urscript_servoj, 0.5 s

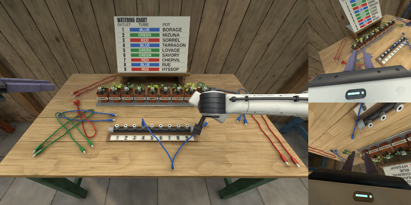R joints 85 41 -103 116 39 -90 -57, 537 -230 140, 59 -31 -74, 61 77 17, 37. L joints 83 96 -82 110 116 -39 -31, 515 381 290, 70 -45 -56, -55 -84 0, 24. Torso joints 402. Base. Head 0 45. Camera 151 0 573, 70 0 -71, 0 -100 0
servoj([1.4850, 0.7166, -1.7904, 2.0203, 0.6813, -1.5629, -0.9947]) # right
rq_move(181) # right
servoj([1.4430, 1.6683, -1.4262, 1.9157, 2.0276, -0.6790, -0.5423]) # left
rq_move(206) # left
set_torso([0.402])
set_base([0.000, 0.000, 0.0000])
set_head([0.0013, 0.7921])

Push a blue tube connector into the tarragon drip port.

servoj([1.3806, 0.6521, -1.9194, 1.8495, 0.5300, -1.4777, -1.0934]) # right
rq_move(131) # right
servoj([1.4427, 1.6683, -1.4271, 1.9150, 2.0297, -0.6784, -0.5447]) # left
